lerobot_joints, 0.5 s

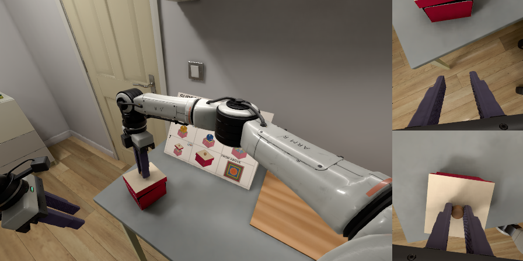R joints 87 8 -88 45 -86 92 -65, 580 -78 109, -11 7 -99, -97 -22 10, 21. L joints 77 41 -81 90 90 -73 -30, 528 132 92, 8 -33 -94, -97 -23 0, 44. Torso joints 362. Base. Camera 147 -44 550, 72 -41 -56, -50 -87 0
{"right_j1.pos": 87.2, "right_j2.pos": 7.5, "right_j3.pos": -88.5, "right_j4.pos": 45.0, "right_j5.pos": -85.7, "right_j6.pos": 91.7, "right_j7.pos": -65.0, "right_grip.pos": 16, "left_j1.pos": 77.3, "left_j2.pos": 40.7, "left_j3.pos": -81.0, "left_j4.pos": 89.7, "left_j5.pos": 90.2, "left_j6.pos": -73.2, "left_j7.pos": -30.1, "left_grip.pos": 34, "t1.pos": 362.2, "forward.pos": 0.0, "left.pos": 0.0, "turn_left.pos": 0.0}

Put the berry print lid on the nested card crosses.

{"right_j1.pos": 87.1, "right_j2.pos": 9.2, "right_j3.pos": -88.9, "right_j4.pos": 50.9, "right_j5.pos": -86.5, "right_j6.pos": 90.6, "right_j7.pos": -60.8, "right_grip.pos": 15, "left_j1.pos": 77.3, "left_j2.pos": 40.7, "left_j3.pos": -81.0, "left_j4.pos": 89.7, "left_j5.pos": 90.2, "left_j6.pos": -73.2, "left_j7.pos": -30.1, "left_grip.pos": 34, "t1.pos": 362.3, "forward.pos": -0.2, "left.pos": -0.1, "turn_left.pos": 0.0}
